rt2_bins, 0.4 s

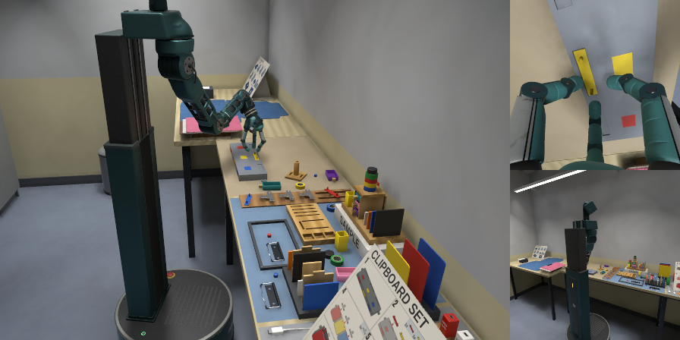R 311 406 873, 0 1 -100, -88 48 0, 37, tips 0 -27 152, 23 13 153, -23 13 152. Base. Camera 509 -1445 1569, -9 91 -40, 99 11 1

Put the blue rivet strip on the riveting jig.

0 118 62 129 130 128 141 191 128 128 128 128 128 128 128 128 128 128 128 128
